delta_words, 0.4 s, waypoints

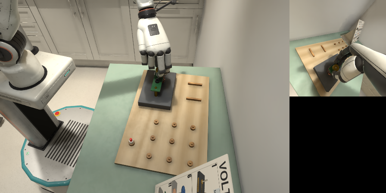R 31 557 613, 0 100 -1, 25 -1 -97, 31, tips 20 40 177, 34 93 178, 9 92 178, -14 57 92, -31 56 83. Camera 670, -4 77 64, 100 5 0

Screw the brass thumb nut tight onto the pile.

R left 2 down 2 ccw 12 close 10t501507499i500495500m500496500r500500501l501500501
